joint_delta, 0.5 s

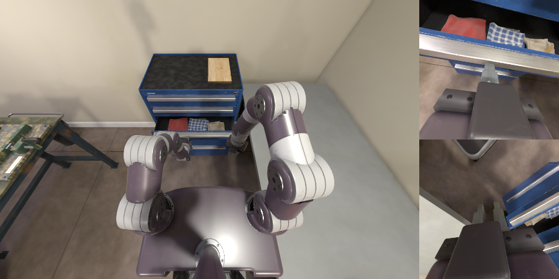R joints -10 16 39 106 0 18 -140, 368 -135 859, 0 0 -100, 50 86 0, 22. L joints -5 57 69 45 6 -49 -1, 563 161 696, 84 0 -54, 0 -100 0, 0. Torso joints 691. Base. Head 0 57. Camera 12 0 1554, 54 0 -84, 0 -100 0

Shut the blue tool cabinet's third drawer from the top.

R500501500499500501500500 L507589408423499555492501 B500500500
